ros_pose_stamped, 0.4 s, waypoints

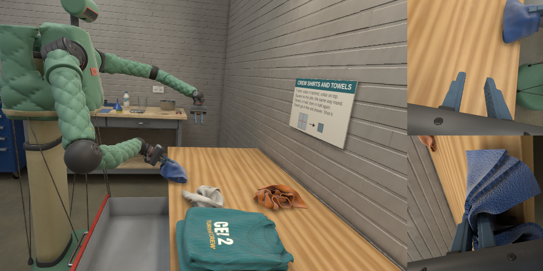R 579 -150 885, 88 0 -48, -48 0 -88, 9. L 771 191 1058, 0 -58 -82, -100 0 0, 30. Base. Camera 542 -1461 1387, 16 96 -24, 99 -14 7
right_pose: {position: {x: 0.5793, y: -0.1495, z: 0.8852}, orientation: {x: -0.608, y: 0.609, z: -0.359, w: 0.361}}
right_gripper: {position: 0.0094}
left_pose: {position: {x: 0.7706, y: 0.1905, z: 1.0581}, orientation: {x: 0.673, y: -0.675, z: 0.215, w: 0.215}}
left_gripper: {position: 0.0299}
base: {forward: 0.0000, left: 0.0000, turn_left: 0.000}

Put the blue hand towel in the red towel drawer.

right_pose: {position: {x: 0.5798, y: -0.1490, z: 0.8965}, orientation: {x: -0.613, y: 0.614, z: -0.351, w: 0.352}}
right_gripper: {position: 0.0046}
left_pose: {position: {x: 0.7703, y: 0.1906, z: 1.0580}, orientation: {x: 0.673, y: -0.675, z: 0.215, w: 0.214}}
